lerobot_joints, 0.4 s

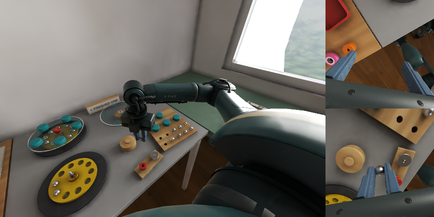R joints 71 51 -72 119 -99 98 118, 395 -198 93, 0 0 -100, -81 -59 -1, 18. L joints 111 69 -96 137 -74 94 -155, 300 239 185, 0 0 -100, -69 -72 1, 88. Torso joints 348. Base. Head -41 38. Camera 95 -56 489, 60 -52 -61, -65 -76 0
{"right_j1.pos": 71.1, "right_j2.pos": 51.3, "right_j3.pos": -71.9, "right_j4.pos": 118.6, "right_j5.pos": -99.0, "right_j6.pos": 98.0, "right_j7.pos": 118.4, "right_grip.pos": 17, "left_j1.pos": 111.3, "left_j2.pos": 68.8, "left_j3.pos": -96.2, "left_j4.pos": 137.1, "left_j5.pos": -74.5, "left_j6.pos": 93.6, "left_j7.pos": -155.4, "left_grip.pos": 80, "t1.pos": 347.9, "forward.pos": 0.0, "left.pos": 0.0, "turn_left.pos": 0.0, "pan.pos": -40.6, "tilt.pos": 37.7}

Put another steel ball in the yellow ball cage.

{"right_j1.pos": 72.6, "right_j2.pos": 33.4, "right_j3.pos": -74.1, "right_j4.pos": 112.6, "right_j5.pos": -101.4, "right_j6.pos": 100.5, "right_j7.pos": 129.7, "right_grip.pos": 12, "left_j1.pos": 111.3, "left_j2.pos": 68.9, "left_j3.pos": -96.3, "left_j4.pos": 137.1, "left_j5.pos": -74.5, "left_j6.pos": 93.6, "left_j7.pos": -155.4, "left_grip.pos": 80, "t1.pos": 348.0, "forward.pos": -0.2, "left.pos": 0.1, "turn_left.pos": 0.0, "pan.pos": -40.6, "tilt.pos": 37.7}
